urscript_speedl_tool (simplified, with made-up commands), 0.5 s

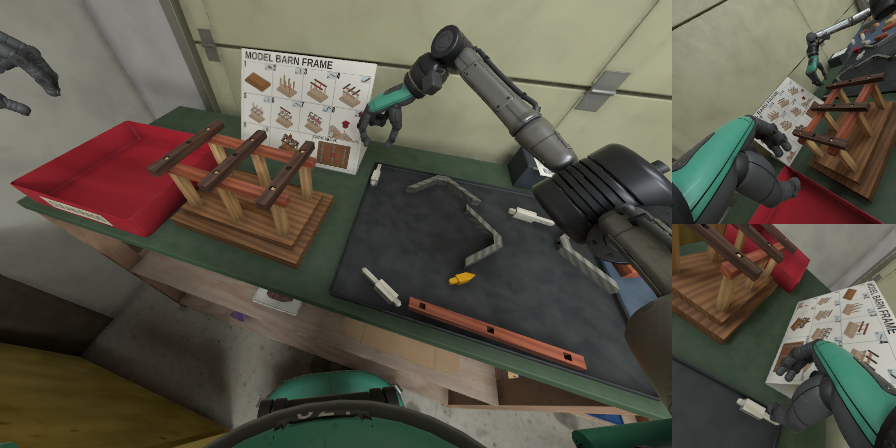R 108 312 519, 0 100 -1, -94 0 34, 36, tips 15 21 124, 24 72 126, 6 72 125, -10 40 66, -21 39 60. L -460 148 365, 30 93 19, -77 35 -53, 36, tips 15 -21 124, 23 -73 126, 6 -73 126, -10 -41 66, -22 -39 59. Base. Camera 449, 1 78 63, 100 -1 0

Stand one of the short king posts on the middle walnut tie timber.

right: speedl(in_tool([-0.036, -0.015, 0.133, 0.00, 0.00, 0.00]), a=5)
right: rq_move(160)
right: set_thumb([0.000, 0.000, 0.000])
right: set_index([0.000, 0.000, 0.000])
right: set_middle([0.000, 0.000, 0.000])
right: set_ring([0.000, 0.000, 0.000])
right: set_little([0.000, 0.000, 0.000])
left: speedl(in_tool([0.000, 0.000, 0.000, 0.00, 0.00, 0.00]), a=5)
left: rq_move(157)
left: set_thumb([0.000, 0.000, 0.000])
left: set_index([0.000, 0.000, 0.000])
left: set_middle([0.000, 0.000, 0.000])
left: set_ring([0.000, 0.000, 0.000])
left: set_little([0.000, 0.000, 0.000])
set_base([0.000, 0.000, 0.000])
